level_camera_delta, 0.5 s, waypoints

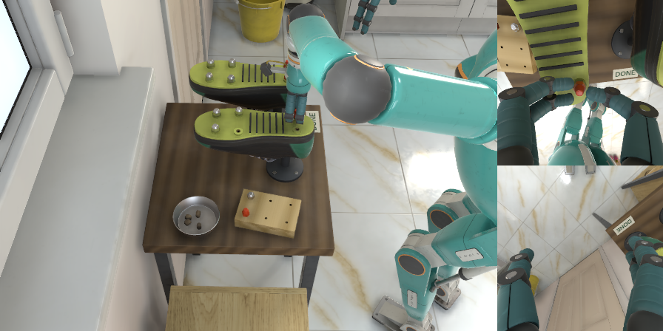R 313 711 1064, 0 100 0, -65 0 -76, 126, tips 0 -75 146, 12 74 147, -12 74 147. L 112 803 814, 1 100 0, 20 0 98, 14, tips 0 16 129, 12 -15 131, -12 -15 131. Base. Camera 971, 0 77 64, 100 -1 0

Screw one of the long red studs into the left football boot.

R500500500 L499500500500373501501t500500500i500500500m500500500 B500500500
